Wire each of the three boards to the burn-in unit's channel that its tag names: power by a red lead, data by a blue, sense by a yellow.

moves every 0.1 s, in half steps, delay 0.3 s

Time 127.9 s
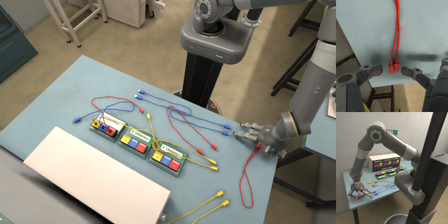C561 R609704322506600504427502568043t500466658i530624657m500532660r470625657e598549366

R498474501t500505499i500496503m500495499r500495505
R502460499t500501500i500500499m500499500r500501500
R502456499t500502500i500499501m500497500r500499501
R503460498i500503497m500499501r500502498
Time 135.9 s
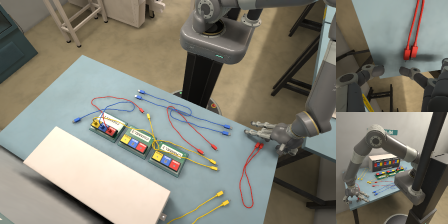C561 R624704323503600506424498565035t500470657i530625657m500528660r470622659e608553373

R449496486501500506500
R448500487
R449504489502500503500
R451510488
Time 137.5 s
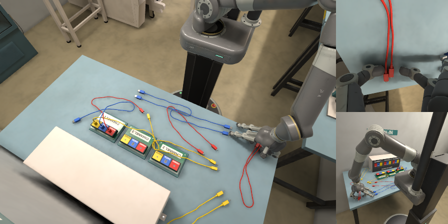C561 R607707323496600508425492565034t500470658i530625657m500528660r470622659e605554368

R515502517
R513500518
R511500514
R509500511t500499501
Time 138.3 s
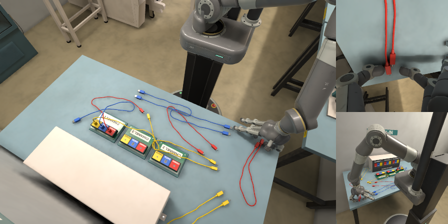C561 R613707329496600508425492565034t500470658i530625657m500528660r470622659e608553373

hold
R506502499500500496500
R512504497499500491500t500504500m500496500r500503497
R510504497500500493500t500505500m500495500
R504504500m500495500
Rt500503500r500503497
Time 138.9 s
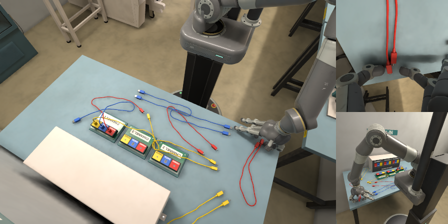C561 R614707329500600508425495565033t500471658i530625657m500527660r470622659e607552371

Rt500499500i500499501m500498499r500503497
Rt500501499i500493506m500496498r500499501
Rm500495498r500496503
Rt500502500i500492506r500494505
Rt500502500i500492506r500494505
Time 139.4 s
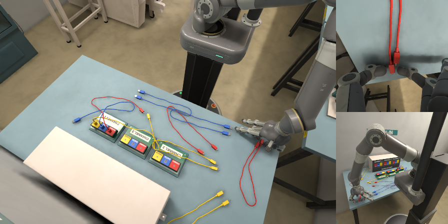C561 R615708328501600508424496565024t500475657i530624657m500522660r470621661e606553370

Rt500502500i500492506m500498500r500493505
Rt500502500i500492505m500498500r500496503
Rt500502500i500492505m500498500r500497502
Rt500502500i500492505m500498500r500497502
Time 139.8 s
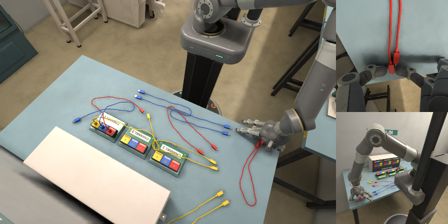C561 R615708329501600508424495565018t500476657i530616664m500518658r470615665e606553370

Rt500503500i500492505m500498500r500498501
Ri500492505m500498500r500498501
Ri500492505m500498500r500497501
Rt500502500i500492505m500498500r500496502
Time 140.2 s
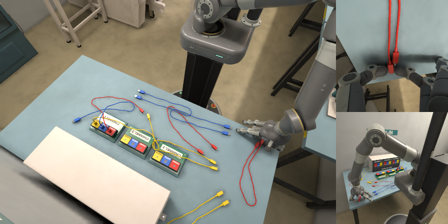C561 R615708329500600509424494565014t500478657i530613666m500515658r470609669e606553371

Rt500502500i500492505m500497500r500495503
Rt500503500r500494503
R502498496i500492505
R506492491m500497499
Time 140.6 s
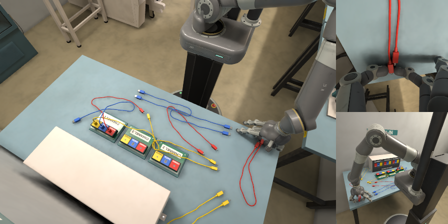C561 R615708329500600509424494565011t500480657i530612666m500514658r470605671e607553371

R511490484499504498500t500503499i500492505m500496498
R511490479500510500500i500493504
R509492476502512499500i500494504
R509496473502512499500
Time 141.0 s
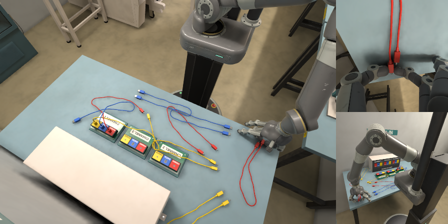C561 R616706327500600508425495566010t500481657i530606670m500514659r470600673e607553371

R506502475500512500500
R505508481500512500500
R504510488500510500500
R501510495
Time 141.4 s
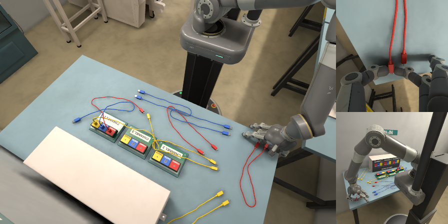C561 R618706322501600509432494573010t500481657i530601674m500514659r470600673e607555370

R502510499500502500500t500501499i500498501m500498499
Rt500499500i500498501m500499500
Rt500498500m500502500
Rt500497500m500503500
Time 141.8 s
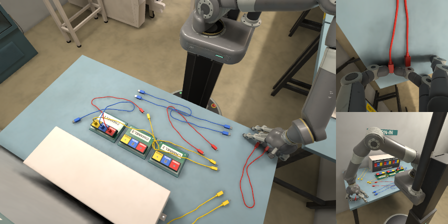C561 R618707320500599510435492576010t500481657i530605671m500514659r470601673e608558369

Rt500496500m500504500
Rt500496500m500504500
Rt500498500i500497502
Rt500499500i500496502
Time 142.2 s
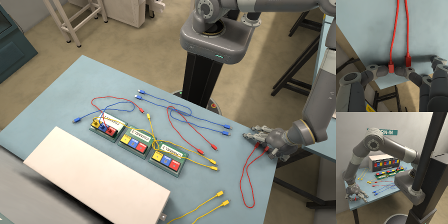C561 R618707320500599511435492576015t500478658i530606671m500517659r470601673e609558369

Ri500495503
hold
R501496502i500495503
R501484502i500494504r500499501
R501470502r500499500
R498458501i500504498m500501500r500505497
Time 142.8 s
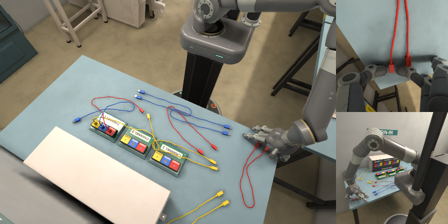C561 R618707320500599511435492576020t500476657i530604672m500519659r470601673e609558369

R498456501i500512492m500502500r500515491
R498462501i500517488r500516490
R500470500i500517488r500514490
R500480500i500513490m500501501r500511491
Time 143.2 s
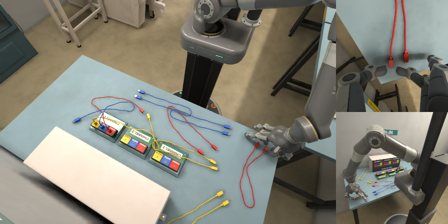C561 R618699320501600510436493576021t500476658i530605672m500520659r470605671e607551372

R500488500i500508493r500509493
Rr500505496
R500500500i500505496r500503498
Ri500503497
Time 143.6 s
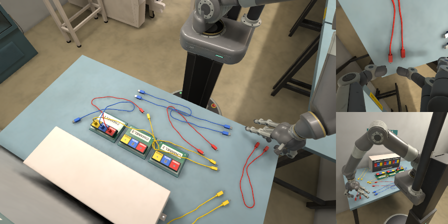C561 R619694320501600510435493576022t500476658i530621660m500522660r470621659e606548374

Rr500501499
Ri500505496
Ri500503497
hold
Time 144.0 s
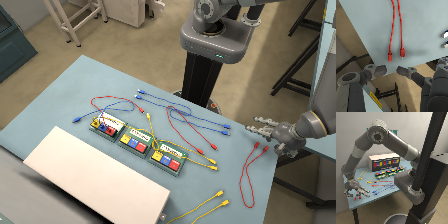C561 R619694320501600510435493576023t500476658i530620662m500522660r470624657e606548374

Ri500505496
R492494498500504500500i500503497
R477484493500510500500
R456480485499520498500i500505496
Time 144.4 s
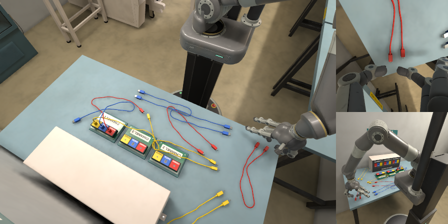C561 R619694320501600510435493576023t500476658i530619662m500522660r470624657e606548374

R438484479501532497500i500503497
R425490473501540497500
R416492469499542498500i500505496
R410492468499540498500i500503497
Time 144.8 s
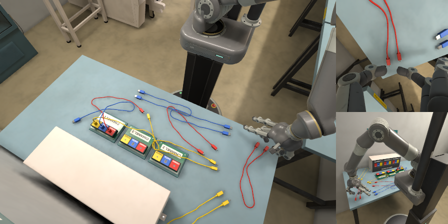C561 R610691317503600509448494585023t500476658i530620661m500522660r470624657e601545372

R406492468499536498500e448490468
R403492468499534498500i500505496
R403492468499534498500i500503497
R405492467497534499500
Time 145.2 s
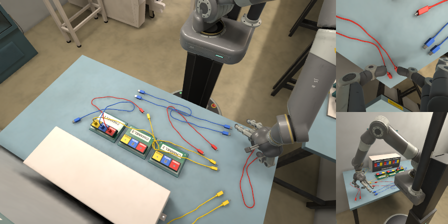C561 R590689310507599507476495597023t500476658i530619662m500522660r470624657e591542366

R406492468497536499500i500505496
R409496469496538498500i500505496
R411498470495538499500
R423502474496536500500i500504496
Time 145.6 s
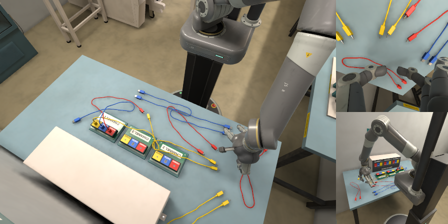C561 R569687303510599503504497600023t500476658i530618663m500522660r470624657e581542360

R441508480497532502500
R462514488498522501500
R482520494498510501500
R495518499
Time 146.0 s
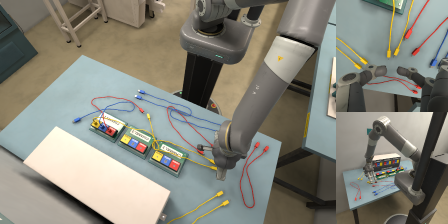C561 R552688297511599497531499595023t500476658i530623658m500522660r470624657e573543355

R498510501
hold
hold
hold
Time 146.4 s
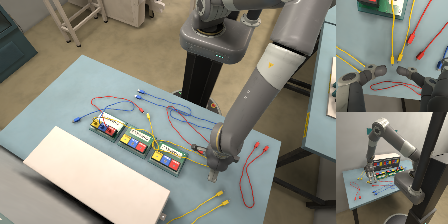C561 R550691296510599496535500594023t500476658i530624657m500522660r470624657e572545353

hold
R492514502499500487500
R484530508498500473500
R475540508494498459500e395528459
R476544510491496447500e393554451
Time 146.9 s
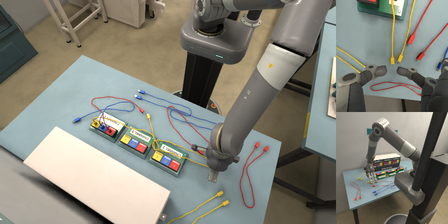C561 R549694297516599495535499594023t500476658i530624657m500522660r470624657e569546352

R481544507489496443500e388572451
R485542502488498446500e380578461
R503534498492500463500
R527524491
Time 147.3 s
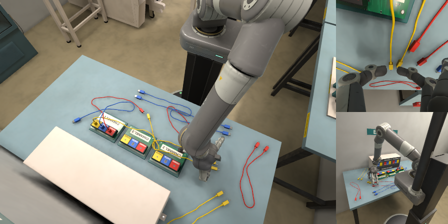C561 R545703298551586491531492595023t500476658i530624657m500522660r470624657e547556342

R540514489
R536508490
R520506495499500498500i500497503
R508506498t500499502i500496504
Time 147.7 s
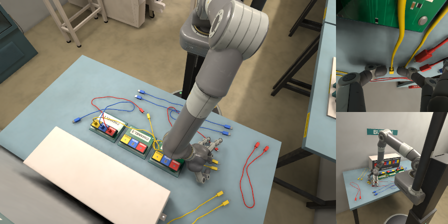C561 R551707296560579489530490595022t500477657i530627654m500522660r470624657e538564339

Ri500495505
hold
Rt500498503i500494506
Rt500497503
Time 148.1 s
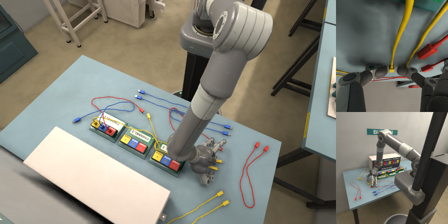C561 R552707296561579490529490595021t500477657i530628654m500522660r470624657e539565338

Ri500493506
hold
Rt500497502i500495504
Rt500497502i500497502
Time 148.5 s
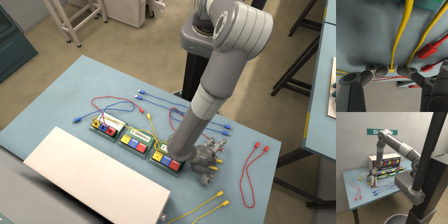C561 R552707296561579490529490595021t500477657i530626656m500522660r470624657e539565338

Rt500497502i500498501
Ri500499501
R503508498496498500500
R503508498496494500500t500500502i500497502m500497500
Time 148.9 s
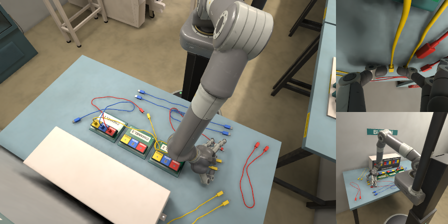C561 R552706296561579491529489595022t500476658i530624657m500522660r470624657e539565338

R501508497497494499500t500504501i500499501m500495500
Rt500505500i500499500m500495500
Rm500495500
Rt500503500i500500499m500495500
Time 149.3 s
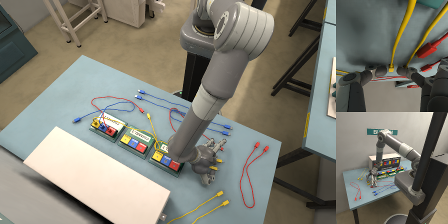C561 R553706296561579492526489596019t500477658i530624657m500520660r470624657e540565338

Rt500503500m500495500
Rt500503500m500499500
Rt500500499i500500501m500497499r500499501
Rt500502499i500496503m500494497r500495504
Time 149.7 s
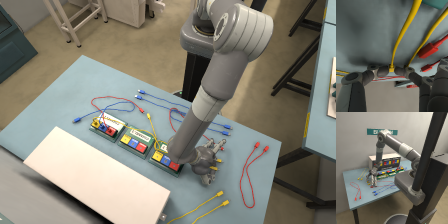C561 R553707296561579493526489596010t500481658i530624657m500515660r470624657e539566338

Ri500492507r500493506
R497506502i500493506r500492506
R497500502r500492506
R498494501i500493506r500492506
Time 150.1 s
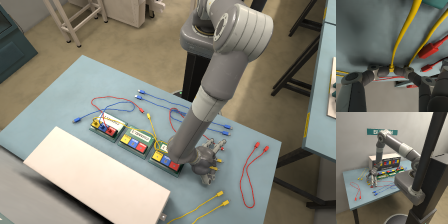C561 R553707296561579492526489596009t500482657i530625656m500513660r470621660e539566338

R499488498t500503499i500493506r500492505
R499484498i500492506r500492505
R499484498t500502499i500492506r500492505
R498488501498500501500i500492506m500496499r500496503
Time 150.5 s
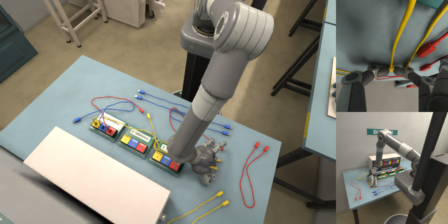C561 R553705296561579492526490596009t500482658i530619662m500513660r470610668e539564339

R498494501i500493505r500499501
Ri500496502r500503499
Ri500499500m500496498r500504498
Ri500499500
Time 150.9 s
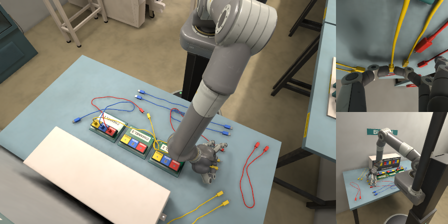C561 R552703296561579491526491596009t500482658i530612668m500514661r470605671e540562340

hold
R500498500i500501500m500495497r500502499
R500488500t500504498i500499501m500492496r500499500
R498472501t500505498i500493504m500490495r500496502
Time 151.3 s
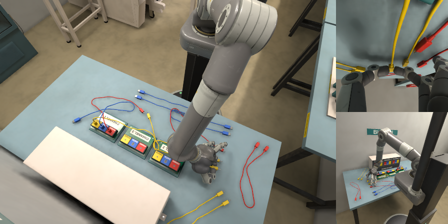C561 R552703296561579491526491596009t500482658i530609668m500514661r470609669e540562340

R493456511502500503500r500494503
R483448527504500507500i500492505r500492505
R469452542509500515500t500506497i500492504m500490495r500492505
R457464557516500523500i500493504r500492504
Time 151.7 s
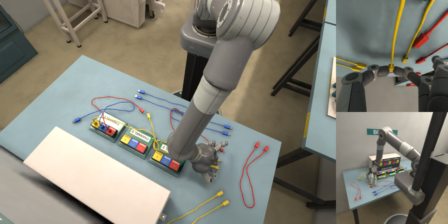C561 R552697297560580492526490596008t500482658i530605671m500512660r470606670e541556342

R454476563518500526500t500507497m500488494r500496502
R449484566518500529500t500509496i500497501m500487492r500498501
R447488570516500526500t500510495m500485491r500498501
R446490573515500524500t500511494i500498500m500483490
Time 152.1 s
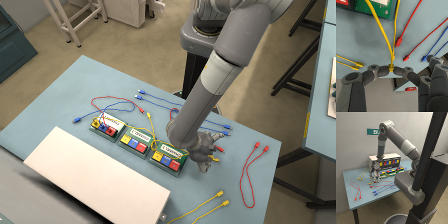C561 R543689308547588499528486595007t500482658i530597675m500512660r470597675e548545349

R441492573514502522500t500512494m500481489
R439492570512502520500e528490511
R436494567512500520500r500499500
R434496564514500522500
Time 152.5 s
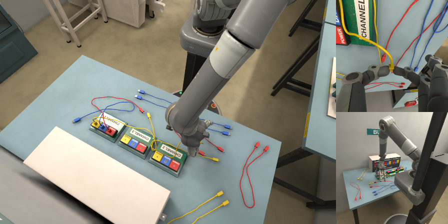C561 R530686324531595508533481593006t500482658i530594676m500512660r470596676e554540353

R430496559512500523500
R426496555512500523500
R422498552512502523500
R420500546511502522500
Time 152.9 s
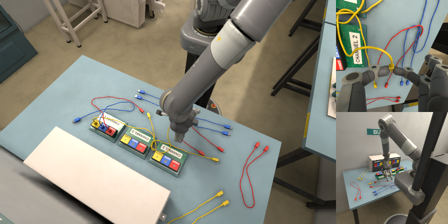C561 R516685339516597516536479591006t500483658i530594676m500512660r470594676e558539354

R419502544509500523500
R416502542510500524500
R416500539510502524500
R417500532511502526500
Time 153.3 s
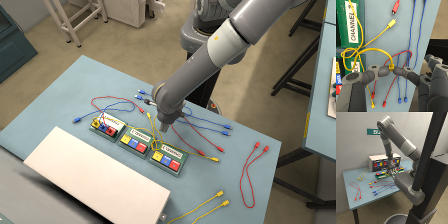C561 R498684349500597523541479589006t500483658i530594676m500512660r470594676e559542352

R419500517513502532500
R425496496513500537500
R441494465514500538500
R460492438511502538500
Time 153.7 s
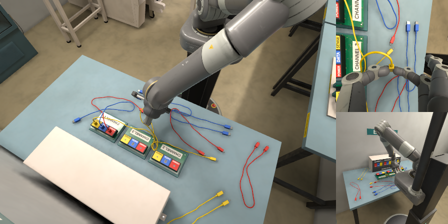C561 R479684357482593531546480586006t500483658i530594676m500512660r470595676e562552346

R479492419511500538500
R493494415511498538500
R499500418510498539500
R496504425509498541500
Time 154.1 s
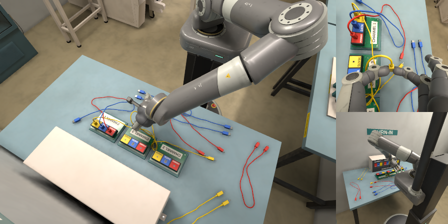C561 R469682343455580540552487584006t500483658i530594676m500512660r470595676e578572342

R489512439508498537500
R483522457506498529500
R481524476503500517500i500500501
R484522493t500510494m500483490r500499500
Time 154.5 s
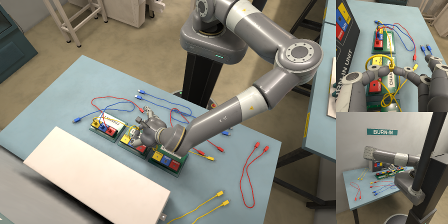C561 R467682329437564544554495584006t500483658i530594676m500512660r470595676e589597343

R488514500t500509495i500499501m500485492
Rt500506497m500490495
hold
hold
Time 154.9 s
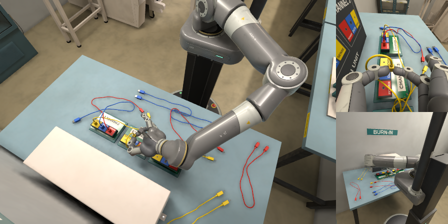C561 R464687326432558546554498584006t500483658i530595677m500512660r470594676e587606342

Rr500501500
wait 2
R514486496
R530470488
R545456482
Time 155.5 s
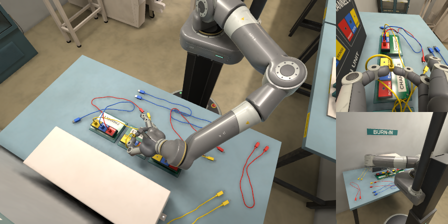C561 R464687326432558545554498584007t500482658i530594677m500512661r470595676e587606342

R554448477
R561450470i500501499m500489494
R568456466t500508496m500487493
R574466460t500509495m500485492
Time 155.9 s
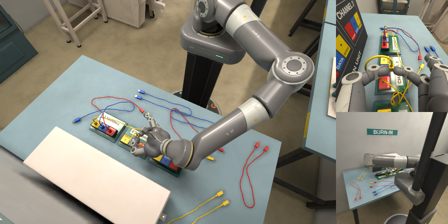C561 R472679323432558545554498584007t500482658i530594677m500512661r470594676e594600345

R575476454t500510494m500484490
R576486451t500511494m500482489
R571492447t500512493m500480488
R551492441
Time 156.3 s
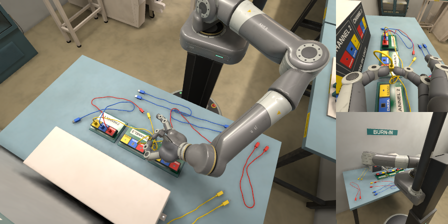C561 R487670314432558545554498584007t500482658i530594676m500512660r470594676e600595349

R523488442
R472490470
R427496503
R409498527
